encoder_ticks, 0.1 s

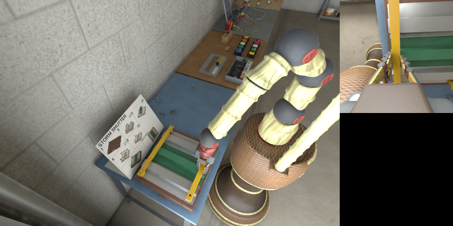R joints -51 2 41 109 0 29 -39, 300 335 932, 0 0 -100, 100 1 0, 25. Torso joints 259. Base. Camera 226 769 1834, 34 -57 -75, -87 -49 -3
1466,2067,2509,3283,2043,2379,1603,25,259,0,0,2048

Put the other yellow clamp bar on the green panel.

1465,2070,2511,3282,2042,2376,1604,0,259,0,0,2048
